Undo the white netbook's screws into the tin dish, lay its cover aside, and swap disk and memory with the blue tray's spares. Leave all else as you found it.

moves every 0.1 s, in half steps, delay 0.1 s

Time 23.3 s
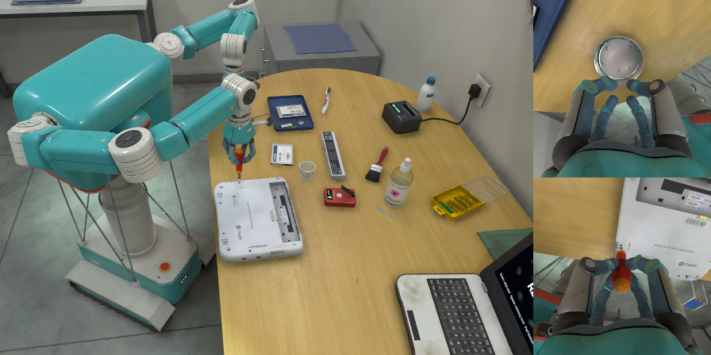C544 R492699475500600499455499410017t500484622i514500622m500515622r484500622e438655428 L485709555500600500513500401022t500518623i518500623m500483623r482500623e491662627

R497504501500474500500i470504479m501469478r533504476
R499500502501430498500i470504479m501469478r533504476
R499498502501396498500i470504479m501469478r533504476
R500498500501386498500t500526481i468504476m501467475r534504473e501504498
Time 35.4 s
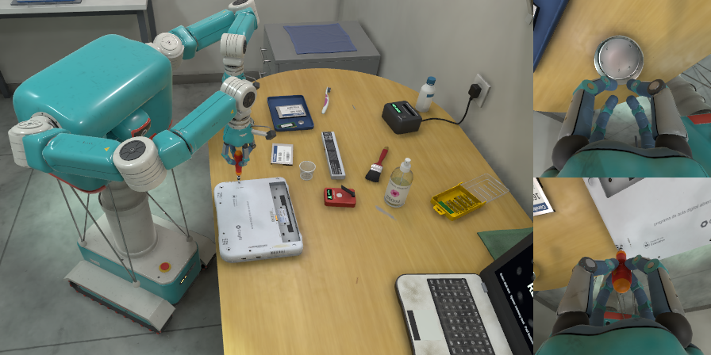C544 R491700475499600500414499449016t500485622i514500622m500515622r484500622e439661427 L485709555500600500513500401022t500518623i518500623m500483623r482500623e491662627

Ri461507465m502460464r540506464
R498500499i461507465m502460464r540506464
R498496499i461507465m502460464r540506464
R497492501498524499500i461507465m502460463r540507464
R497492501498570499500t501525482i466508473m502464471r535508472e498490499
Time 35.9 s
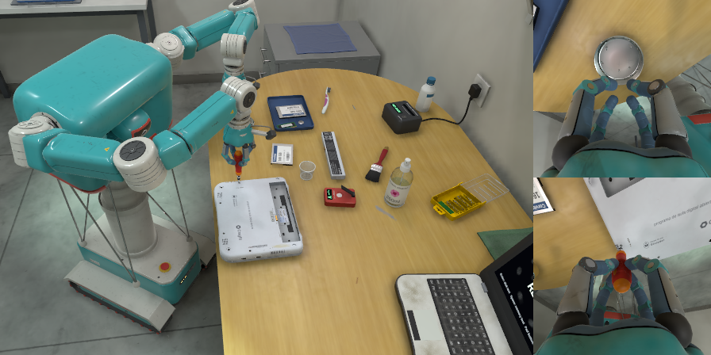C544 R491700475499600500413499450016t500485622i514500622m500515622r484500622e439661427 L485709555500600500513500401022t500518623i518500623m500483623r482500623e491662627

R497494503500604500500t501522485i470508478m503468477r531509477e500492500
R499496502500618500500t501523484i468508476m502464471r533509475
R499498502500618500500t501526482i465507472m502461465r536508471
R499496502499618502500t501529479i462507467m502459460r539507466e496490499
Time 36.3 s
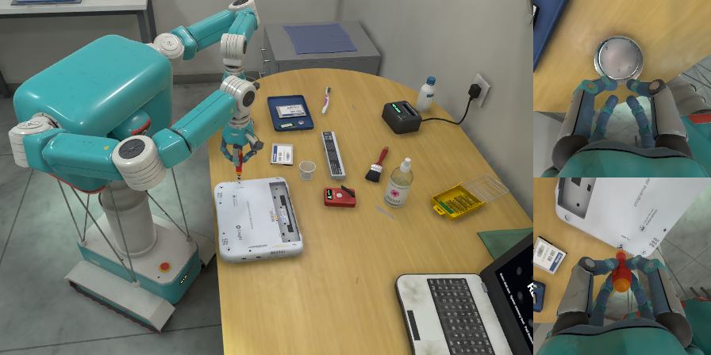C544 R491700475499600500403499523017t500484622i514500622m500515622r484500622e439660427 L485709555500600500513500401022t500518623i518500623m500482623r482500623e491662627

R499496502499620502500t501530476i461506464m502458457r540507463
R499496502499620502500i461506464m502459461r540507463
R499500502500620500500t501530477i461506465m502461465r540507464
R499498502500618500500t501530477i461506464m502461465r540507463e497490497
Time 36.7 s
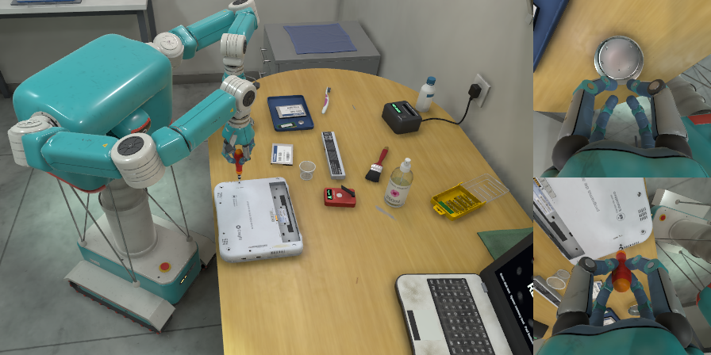C544 R491699475499600501457499590016t500485622i514500622m500515622r484500622e438658427 L485709555500600500513500401022t500518623i518500623m500482623r482500623e491662627

R499496502499618502500t501530477i461506464m502460463r540507463
R499496502499618502500t501530477i461506464m502460462r540507463
R499498502500620500500t501530477i461506464m502460463r540507463
R500498500500618500500t501530477i461506465m502460464r540507464e496484500
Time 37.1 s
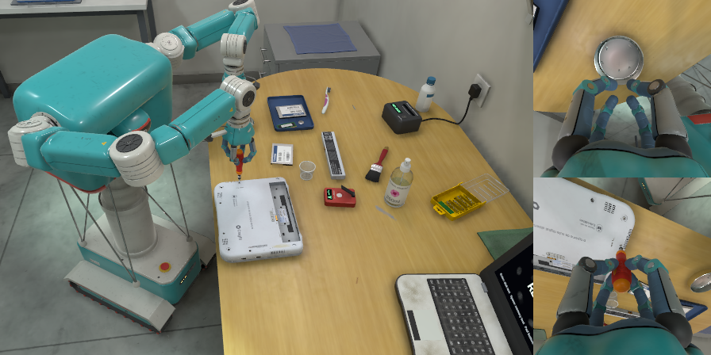C544 R491699476500600501541499591016t500485622i514500622m500515622r484500622e438657427 L485709555500600500513500401022t500518623i518500623m500482623r482500623e491662627

R500496500499618502500t501530477i461506465m502460464r540507464
R500496500499618502500t501530477i461506464m502460463r540507463
R500498500499618502500t501530477i461506464m502460463r540507463
R498496499500618500500t501530477i461507464m502460463r540507463
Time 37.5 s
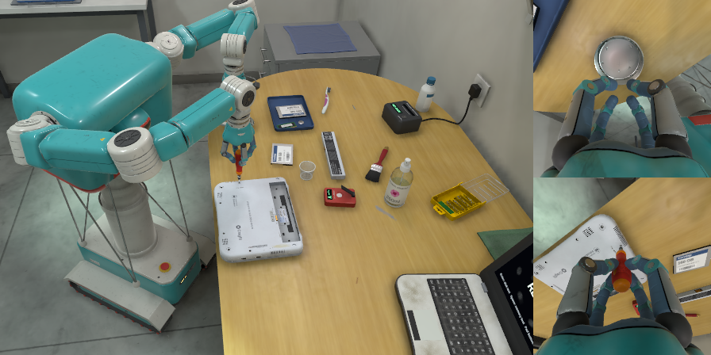C544 R492700475501600500596499527016t500485622i514500622m500515622r484500622e438654427 L485709555500600500513500401022t500518623i518500623m500483623r482500623e491662627

R498496499500620500500t501530477i461507464m502460463r540507463e497486501
R498498499500620500500t501530477i461507464m502460463r540507463
R498498499499618502500t501530477i461507464m502460463r540507463
R496496500499618502500t501530477i461507464m502460463r540507463e498482506
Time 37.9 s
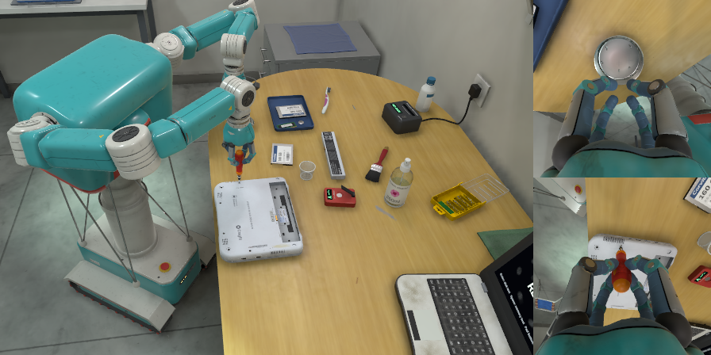C544 R492700475501600500582499443016t500485622i514500622m500515622r484500622e437652427 L485709555500600500513500401022t500518623i518500623m500482623r482500623e491662627

R497496501500618500500t501529477i461507464m502460463r540507463
R497496501500620500500t501529477i461507464m502460463r540507463
R496500499499618502500t501529477i461507464m502460463r540507463
R498500499499620502500t501529477i461507464m502460463r540507463e496484505
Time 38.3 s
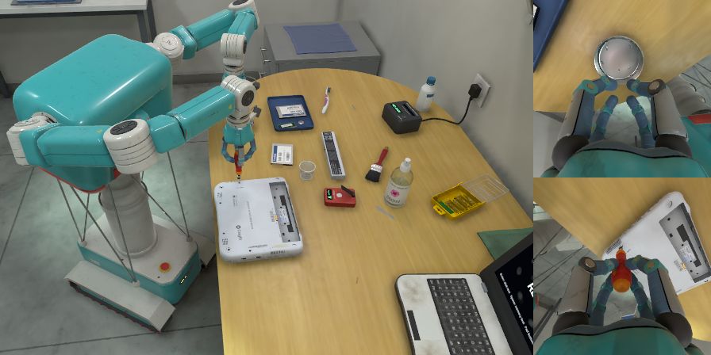C544 R491700475500600499508499400016t500485622i514500622m500515622r484500622e436649428 L485709555500600500513500401022t500518623i518500623m500482623r482500623e491662627

R497500501500592500500t501529477i461507464m502460463r540507463
R497502501500546500500i461507465m502460464r540507464
R497504501500486500500t501528480i463507468m502462468r538508467
R499504502500428500500t501523485i468508476m503468476r532510475
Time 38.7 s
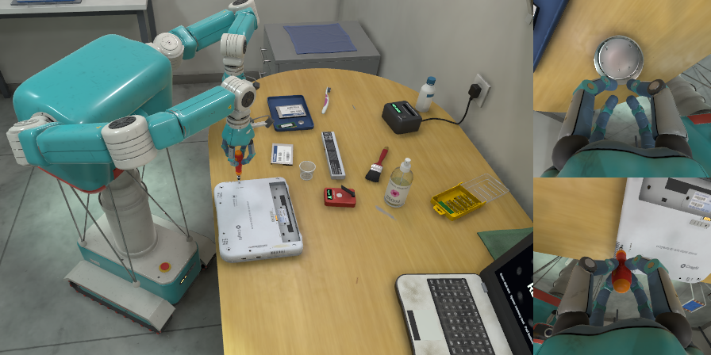C544 R491700475500600499458499409016t500485622i514500622m500515622r484500622e436646428 L485709555500600500513500401022t500518623i518500623m500483623r482500623e491662627

R500504500500394500500t501526482i465508472m503464470r536509471
R500504500501382498500t501528479i462507467m502459461r538508466e504516495
R499504502501378498500t501530477i461506464m502458457r540508463
R499504502500378500500t501529477i461507464m502460462r540508463
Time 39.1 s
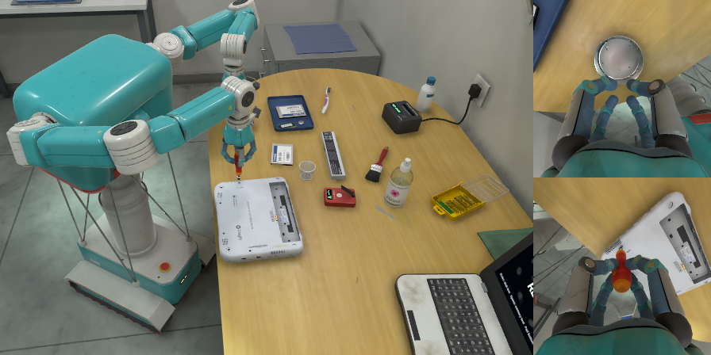C544 R491700475501600499531499405016t500485622i514500622m500515622r484500622e436649428 L485709555500600500513500401022t500518623i518500623m500482623r482500623e491662627

R499504502500378500500t501529477i461507464m502462466r539508463
R499504502501378498500t501529477i461507464m502461466r539508463e505516498
R499504502501378498500t501529478i461507465m502460464r539508464
R497504501498378499500t501529478i461507465m502460464r539508464
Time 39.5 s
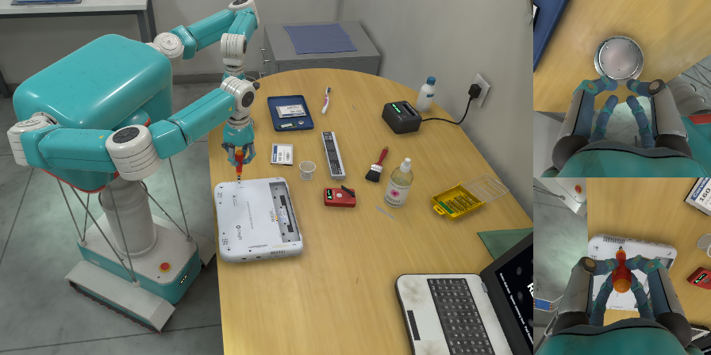C544 R492700475501600500593499464016t500485621i514500622m500515622r484500622e437652427 L485709555500600500513500401022t500518623i518500623m500483623r482500623e491662627

R497504501498378499500t501529478i461507465m502460464r539508464e503514499
R499502502500378500500t501529478i461507465m502461465r539508464
R497502501500380500500t501529478i461507465m502460464r539508464
R497502501501378498500t501529478i461507465m502460464r539508464e504514500
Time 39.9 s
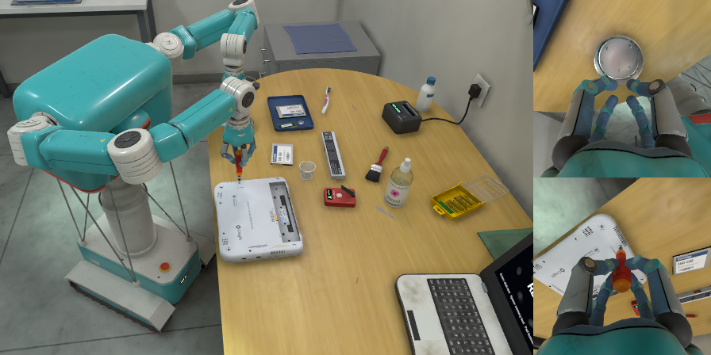C544 R492700476501600501587499548016t500485622i514500622m500515622r484500622e438655427 L485709555500600500513500401022t500518623i518500623m500482623r482500623e491662627

R497502501501378498500t501529478i461507465m502460464r539508464
R497502501500378500500t501529478i461507464m502460464r539508464
R498502499500378500500t501529478i461507464m502460464r539508464e502510501
R498502499501378498500t501529478i461507465m502460465r539508464
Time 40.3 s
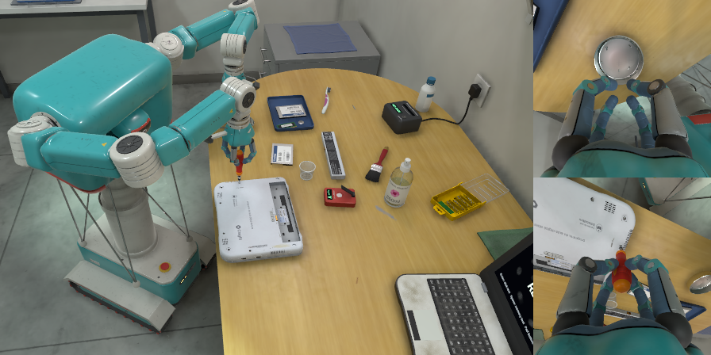C544 R491700476500600501518499598016t500485622i514500622m500515622r484500622e438657427 L485709555500600500513500401022t500518623i518500623m500483623r482500623e491662627

R496502499501378498500t501529478i461507465m502460465r539508464
R497502501501378498500t501529478i461507464m502460464r539508464
R498502499501378498500t501529478i461507465m502460464r539508464e502504501
R498502499501380498500t501529478i461507465m502460464r539508464
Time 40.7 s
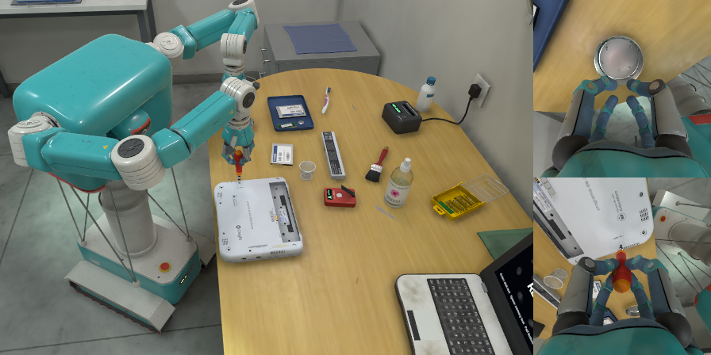C544 R491700476499600501436499577016t500485622i514500622m500515622r484500622e438659427 L485709555500600500513500401022t500518623i518500623m500483623r482500623e491662627

R498502499499378497500t501529478i461507465m502460464r539508464
R500502500499378497500t501529478i461507464m502460464r539508464
R500502500500378500500t501529478i461507464m503460464r539508464
R500502500500378500500t501529478i461507464m503460464r539508464e500504500
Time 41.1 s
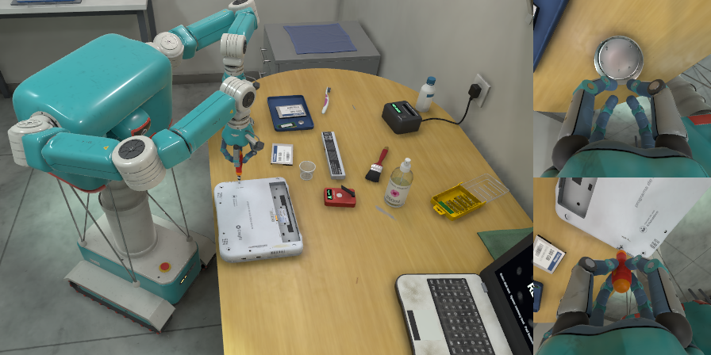C544 R491700475499600499400499500016t500485622i514500622m500515622r484500622e439660427 L485709555500600500513500401022t500518623i518500623m500482623r482500623e491662627

R500502500501404498500t501529478i461507464m503460464r539508464
R498502499500452500500t501529478i461507464m503460464r539508464
R498502499500486500500t501529478i461507464m503460464r539508464
Rt501529478i461507464m503460464r539508464
